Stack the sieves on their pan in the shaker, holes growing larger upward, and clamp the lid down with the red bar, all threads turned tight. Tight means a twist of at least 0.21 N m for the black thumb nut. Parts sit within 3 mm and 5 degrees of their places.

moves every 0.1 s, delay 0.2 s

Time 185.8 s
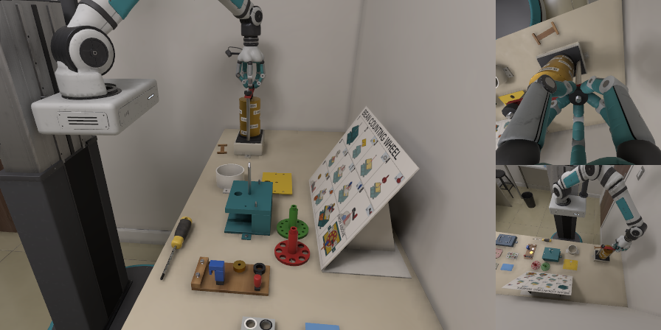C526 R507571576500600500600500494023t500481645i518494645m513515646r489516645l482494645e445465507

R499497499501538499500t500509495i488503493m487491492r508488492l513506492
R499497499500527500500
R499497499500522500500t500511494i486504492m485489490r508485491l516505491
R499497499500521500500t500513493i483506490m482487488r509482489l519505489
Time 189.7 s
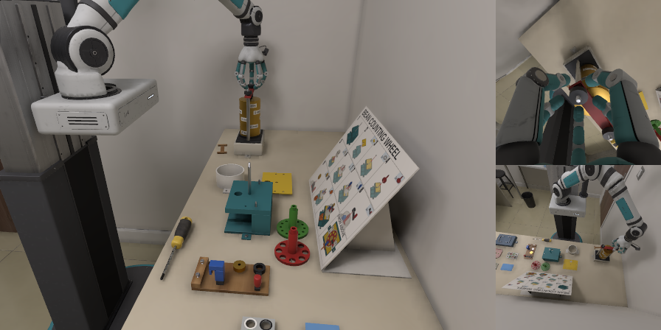C526 R507571576500600500495500400056t500463646i534488646m521529646r479529647l466489647e445465507

hold
hold
Rl499500500
R499494499
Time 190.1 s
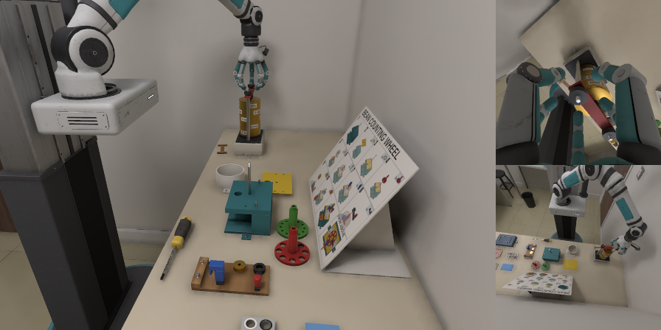C526 R507571576500600500495500400073t500455646i542486646m526536646r474536647l458486647e445465507

R499486499
R497476496
R493468492
R488463488
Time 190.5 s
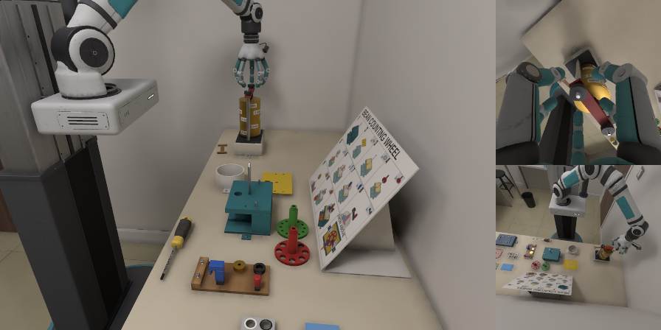C526 R507565576500600500495500400074t500455646i542486646m526536646r473536647l458486647e443463505

R483463483
R481465479
R479468477500500500500
R480474478
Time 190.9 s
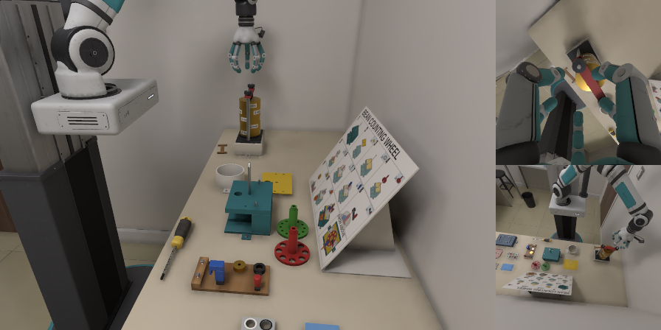C526 R500550569500600500495500400074t500455646i542486646m526536646r473536646l458486647e436453497

R483480482
R489488488
R495495495
hold
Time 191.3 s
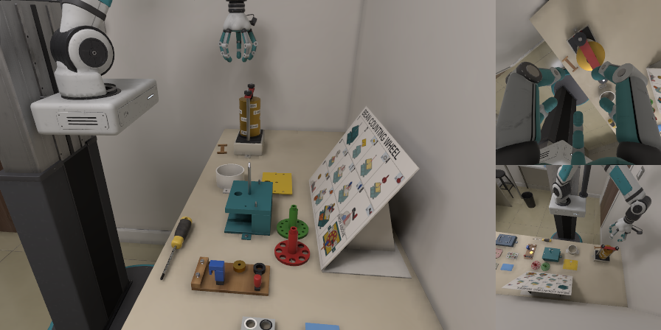C526 R493541562500600501495501400074t500455646i542486646m526536646r473536646l458486647e428446489

hold
hold
hold
hold
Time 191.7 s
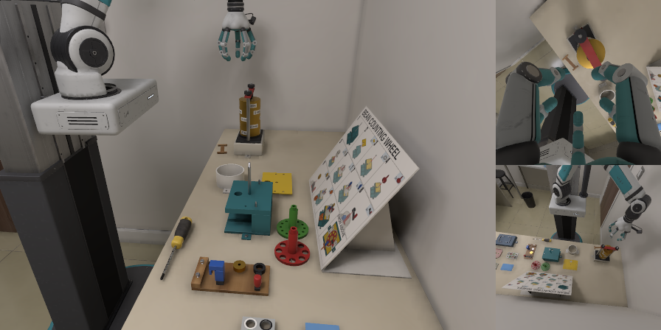C526 R493541561500600500495500400074t500455646i542486646m526536646r473536646l458486647e428446489

hold
hold
hold
hold
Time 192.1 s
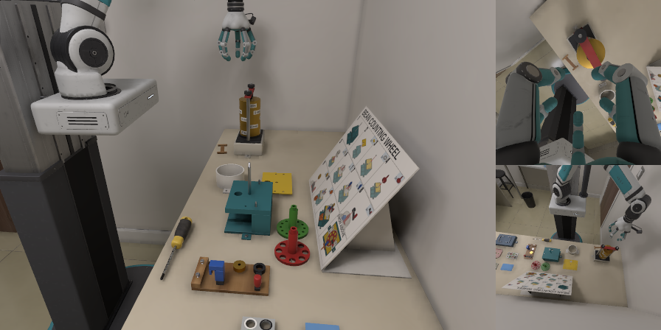C526 R493541561500600500495500400074t500455646i542486646m526536646r473536646l458486647e428446489

hold
hold
hold
hold
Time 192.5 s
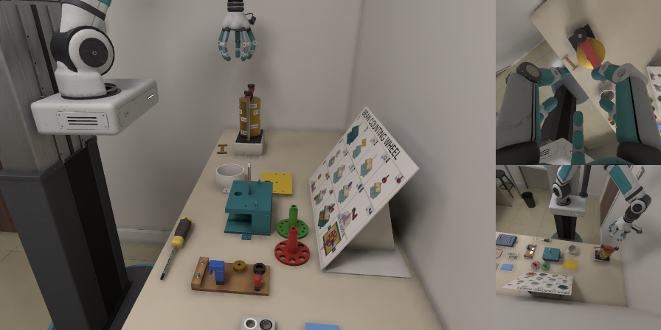C526 R493541561500600500495500400074t500455646i542486646m526536646r473536646l458486647e428446489

done
